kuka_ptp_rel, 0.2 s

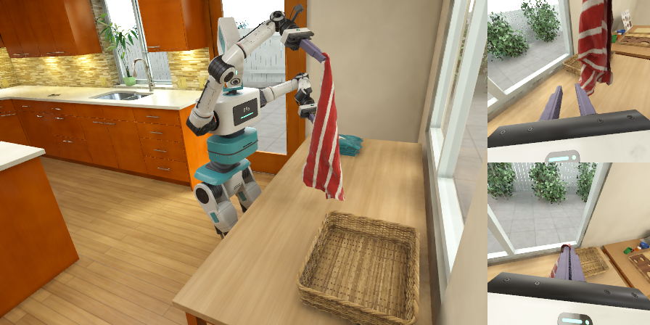R joints 143 7 -91 60 80 -96 60, 573 -80 1419, 83 -20 -52, -22 -97 1, 2. L joints 115 63 -108 132 -130 37 60, 520 105 1082, 73 -52 -44, -58 -81 0, 33. Torso joints 330. Base. Camera 1033 -1164 1558, -57 71 -42, 80 59 -8

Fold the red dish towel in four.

R: PTP_REL {A1 -0.32, A2 -2.73, A3 -2.39, A4 -2.07, A5 -2.59, A6 -1.36, A7 3.41}
R: GRIP(0.1)
L: PTP_REL {A1 -0.94, A2 -4.41, A3 2.93, A4 1.05, A5 -3.28, A6 6.37, A7 7.78}
